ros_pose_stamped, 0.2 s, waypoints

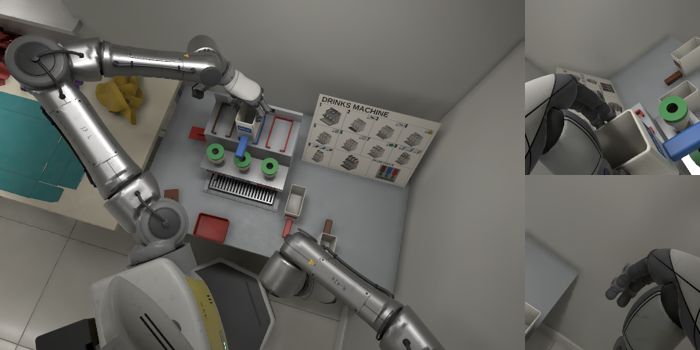R 398 4 331, 0 0 -100, 82 -57 0, 66, tips 12 9 134, 26 92 136, 7 92 135, -11 43 71. L 386 523 390, 0 0 -100, -81 59 0, 49, tips 13 -19 134, 26 -84 136, 8 -84 135, -11 -47 60. Base. Camera 254 35 1271, 11 31 -94, 94 -35 0
right_pose: {position: {x: 0.3983, y: 0.0042, z: 0.3306}, orientation: {x: 0.886, y: 0.464, z: 0.000, w: 0.001}}
right_gripper: {position: 0.0663}
right_thumb: {thumb_x: 0.0118, thumb_y: 0.0094, thumb_z: 0.1341}
right_index: {index_x: 0.0262, index_y: 0.0916, index_z: 0.1355}
right_middle: {middle_x: 0.0070, middle_y: 0.0922, middle_z: 0.1355}
right_ring: {ring_x: -0.0106, ring_y: 0.0433, ring_z: 0.0710}
left_pose: {position: {x: 0.3858, y: 0.5229, z: 0.3902}, orientation: {x: -0.452, y: 0.892, z: 0.002, w: 0.001}}
left_gripper: {position: 0.0493}
left_thumb: {thumb_x: 0.0133, thumb_y: -0.0186, thumb_z: 0.1342}
left_index: {index_x: 0.0258, index_y: -0.0840, index_z: 0.1356}
left_middle: {middle_x: 0.0075, middle_y: -0.0844, middle_z: 0.1353}
left_ring: {ring_x: -0.0110, ring_y: -0.0471, ring_z: 0.0603}
base: {forward: 0.0000, left: 0.0000, turn_left: 0.000}

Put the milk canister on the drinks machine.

right_pose: {position: {x: 0.3984, y: 0.0042, z: 0.3305}, orientation: {x: 0.886, y: 0.464, z: 0.000, w: 0.001}}
right_gripper: {position: 0.0665}
right_thumb: {thumb_x: 0.0116, thumb_y: 0.0089, thumb_z: 0.1341}
right_index: {index_x: 0.0261, index_y: 0.0914, index_z: 0.1356}
right_middle: {middle_x: 0.0069, middle_y: 0.0920, middle_z: 0.1355}
right_ring: {ring_x: -0.0106, ring_y: 0.0433, ring_z: 0.0711}
left_pose: {position: {x: 0.3866, y: 0.5273, z: 0.3850}, orientation: {x: -0.452, y: 0.892, z: -0.019, w: 0.001}}
left_gripper: {position: 0.0348}
left_thumb: {thumb_x: 0.0168, thumb_y: -0.0636, thumb_z: 0.1182}
left_index: {index_x: 0.0233, index_y: -0.0595, index_z: 0.1303}
left_middle: {middle_x: 0.0057, middle_y: -0.0608, middle_z: 0.1281}
left_ring: {ring_x: -0.0110, ring_y: -0.0464, ring_z: 0.0604}
